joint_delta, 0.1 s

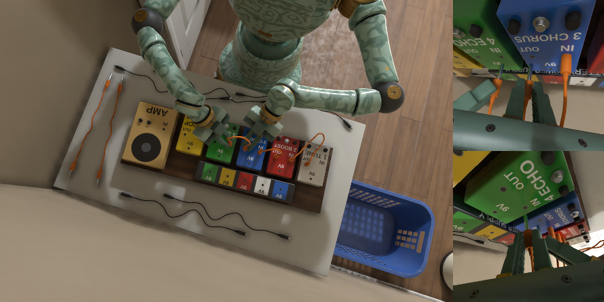R joints 100 18 -79 75 116 -72 -2, 636 35 920, 15 61 -78, -97 25 1, 12. L joints 102 39 -89 114 67 -80 89, 622 100 915, 70 -22 -68, 30 95 1, 12. Torso joints 196. Base. Camera 834 109 1944, -16 -6 -98, -37 93 0

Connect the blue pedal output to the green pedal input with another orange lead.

R497504500505497503499488 L497501499505495498505488 B500500500
